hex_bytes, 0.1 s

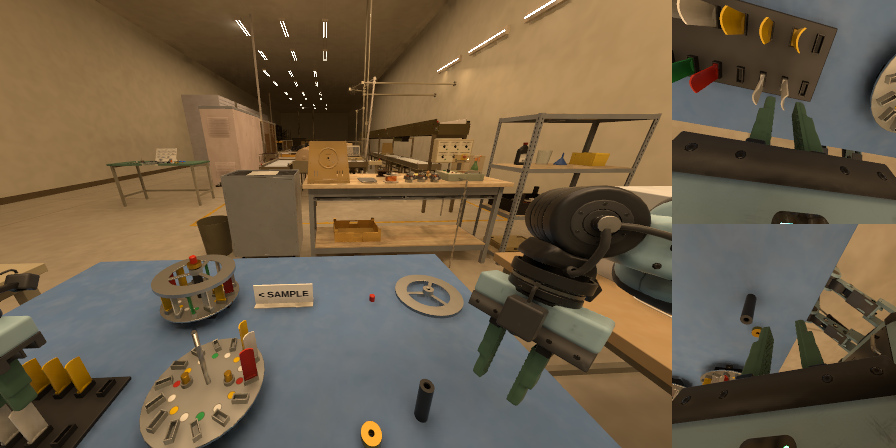R 204 279 195, -24 96 -13, 53 1 -85, 28. L -447 332 203, 0 100 0, 100 0 5, 22. Base. Camera 434, 0 35 94, 100 0 0

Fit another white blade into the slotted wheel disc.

800800800800800800BDD8027FC86B80E800800CC2800800800
